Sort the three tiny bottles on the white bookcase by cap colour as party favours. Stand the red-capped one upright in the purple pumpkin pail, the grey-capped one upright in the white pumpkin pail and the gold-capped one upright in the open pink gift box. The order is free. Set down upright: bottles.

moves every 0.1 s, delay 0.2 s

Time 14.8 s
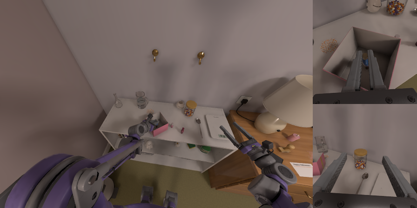C547 R598625329471507595596505529080e549558233 L502666363546559566582500443012e460559255

hold
hold
hold
hold
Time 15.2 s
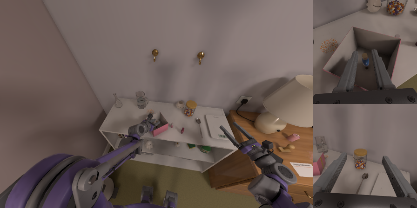C547 R598625329471507595596505529080e549558233 L502666363546559566582500443030e460559255

hold
hold
hold
hold
hold
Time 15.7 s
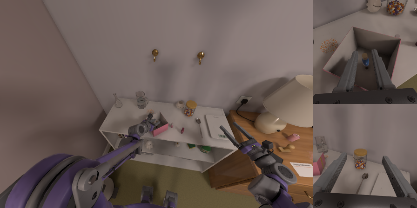C547 R598625329471507595596505529080e549558233 L502666363546559566582500443030e460559255

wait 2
L500494500
L501488500500500501505
L507484499498503502500
L514482498497507504500
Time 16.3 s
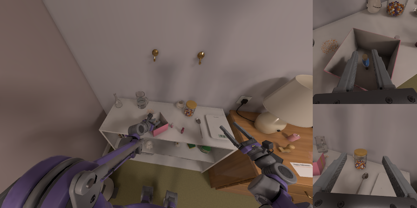C547 R598625329471507595596505529080e549558233 L502664363546559566582500443030e459558254

L521487497495511506500
L527494497493513507500
L530498497493515507500
L530500497493515508500
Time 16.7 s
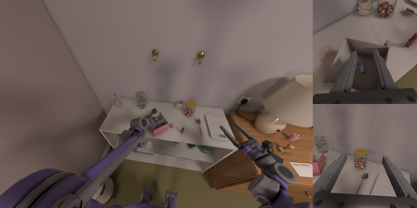C547 R598625329471507595596505529080e550558233 L511658362549568555573502432035e458557248

L530504497492515508500
L531508498493514508500
L528514500494512506500
L523519502496509504500
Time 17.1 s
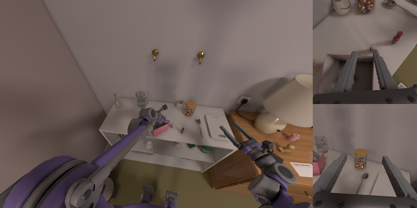C547 R598625329471507595596505529080e549558233 L522659361551577538558501419035e460558253

L515518502498505502500
L507513502
L502507501
hold
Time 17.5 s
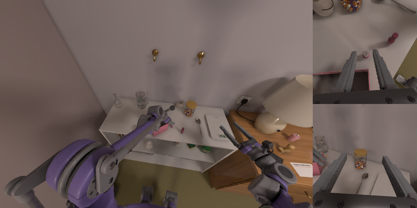C547 R598625329471507595596505529080e549558233 L531666361550582528549500413035e465562263

hold
L500500500
L501501500
L502504501
L504507502
L505508503
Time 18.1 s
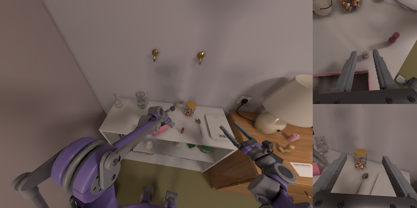C547 R598625329471507595596505529080e549558233 L531667361550582528549500413035e466562264

L504508503
L502505502
L501502500
hold
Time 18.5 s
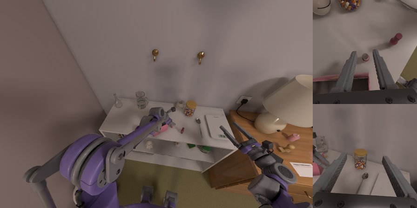C547 R598625329471507595596505529080e549558233 L533671362550582528549500413035e467564267

L500500500500500500476
hold
hold
hold
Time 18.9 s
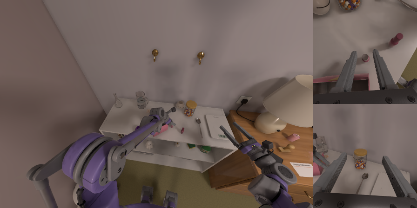C547 R598625329471507595596505529080e549558233 L533671362550582528549500413028e467564268

L500500500500500500495
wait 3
L500495500
L500489500
L501479501
